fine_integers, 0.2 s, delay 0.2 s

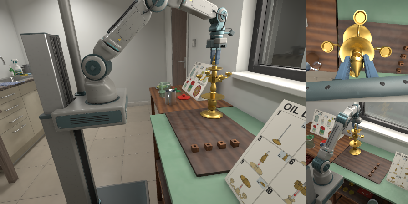R 672 74 329, 0 0 -100, 16 -99 0, 28. Base. Camera 224 -772 422, 10 94 -32, 99 -13 -6
67152,7420,32896,-31297,-2452,33,2803,0,0,0

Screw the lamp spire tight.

67164,7430,32880,-30410,7763,20,148,-1,0,2
